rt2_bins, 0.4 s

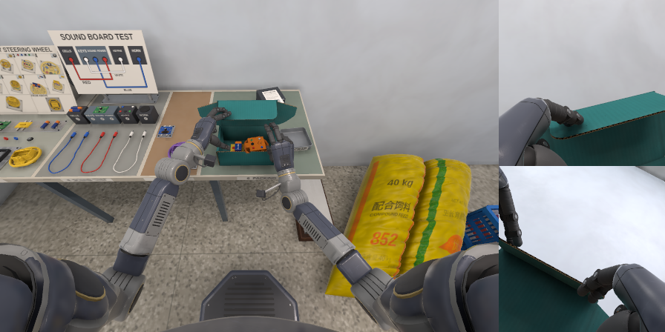R 581 -69 143, 94 27 -20, 19 5 98, 78, tips 15 1 124, 24 94 126, 6 95 125, -10 40 66, -21 39 59. L 579 77 183, 58 -55 -60, -73 -2 -68, 96, tips 15 12 123, 23 -103 125, 7 -111 124, -10 -40 66, -21 -39 60. Base. Head 0 54. Camera 103 1 631, 59 0 -81, 0 -100 0

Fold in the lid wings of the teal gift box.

0 128 128 128 128 128 128 13 129 130 128 128 128 128 128 128 128 128 128 128 128 128 128 132 128 122 121 141 121 0 128 128 128 129 128 128 127 130 128 128 128 128 128 128 128 128 128 128 128 128
